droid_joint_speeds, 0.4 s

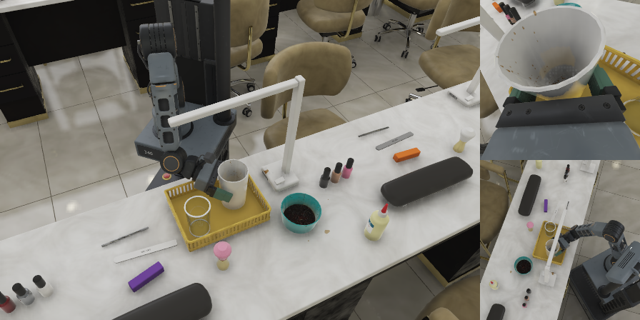R joints -30 19 131 103 62 31, 337 344 77, -7 95 -31, 100 8 -1, 84. Torso joints 365. Camera 1021 594 973, -65 -21 -73, -33 94 2

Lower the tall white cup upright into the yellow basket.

[0.00, 0.00, 0.00, 0.01, 0.00, -0.01, 0.21, 0.000]
